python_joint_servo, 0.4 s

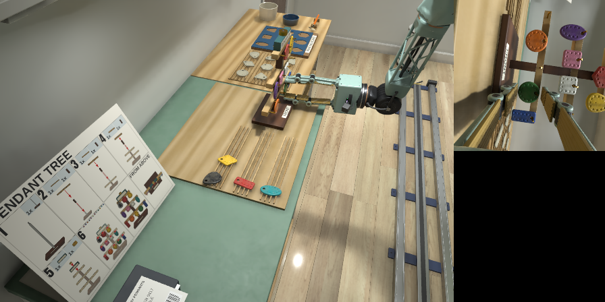R joints 44 66 103 118 82 -81, 887 -419 941, 95 29 -5, 5 2 100, 60. Torso joints 160. Base. Camera 479 644 1656, 40 -61 -68, -84 -55 0
arm.servo_j([0.770, 1.149, 1.802, 2.059, 1.428, -1.408])
arm.gripper.move(0.060)
torso.move(0.160)
base.move(0.000, 0.000, 0.000)

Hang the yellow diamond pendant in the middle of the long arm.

arm.servo_j([0.795, 1.118, 1.838, 2.015, 1.394, -1.402])
